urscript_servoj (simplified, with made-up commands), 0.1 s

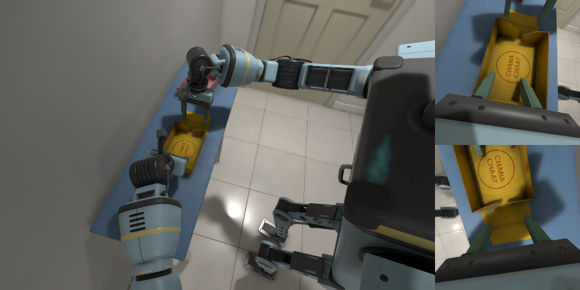R joints 85 16 -52 72 -114 97 -61, 582 -92 35, -6 26 -96, 97 24 0, 71. L joints 80 34 -65 92 -100 59 -30, 552 67 17, 15 -62 -77, -97 -24 0, 52. Torso joints 414. Base. Camera 313 307 635, 20 -48 -85, -87 -48 7
right: servoj([1.4890, 0.2870, -0.9061, 1.2549, -1.9889, 1.6951, -1.0563])
right: rq_move(90)
left: servoj([1.4040, 0.5922, -1.1263, 1.6067, -1.7445, 1.0332, -0.5317])
left: rq_move(135)
set_torso([0.414])
set_base([0.000, 0.000, 0.0000])

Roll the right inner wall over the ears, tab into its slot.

right: servoj([1.5280, 0.3158, -0.9515, 1.2136, -2.0505, 1.7506, -1.1302])
left: servoj([1.3864, 0.5824, -1.1386, 1.5873, -1.7576, 1.0182, -0.5391])
set_base([0.000, 0.000, -0.0001])
